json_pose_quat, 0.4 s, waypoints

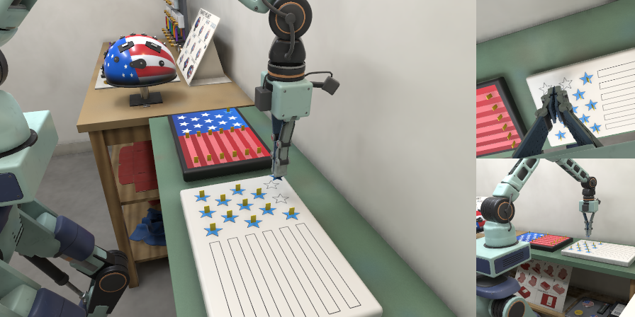R 562 -151 94, -1 1 -100, 1 -100 -1, 0. Base. Camera 331 -677 442, 23 84 -50, 96 -27 -1
{"arm": {"position": [0.562, -0.151, 0.094], "rotation": [0.004, -1.000, -0.003, 0.003], "gripper": 0.000}, "base": [0.000, 0.000, 0.000]}

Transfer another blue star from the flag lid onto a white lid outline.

{"arm": {"position": [0.562, -0.177, 0.081], "rotation": [0.000, -1.000, 0.000, 0.000]}}
